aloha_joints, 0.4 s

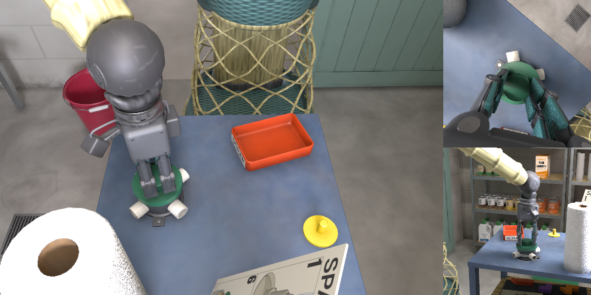R joints 131 35 33 105 120 57 116, 737 -243 76, -1 0 -100, -95 -31 1, 42. Torso joints 416. Camera 1082 -141 555, -64 1 -77, 3 100 0
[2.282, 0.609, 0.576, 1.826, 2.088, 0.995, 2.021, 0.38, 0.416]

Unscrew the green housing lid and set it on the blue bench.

[2.209, 0.687, 0.704, 1.826, 1.985, 1.083, 1.184, 0.29, 0.416]
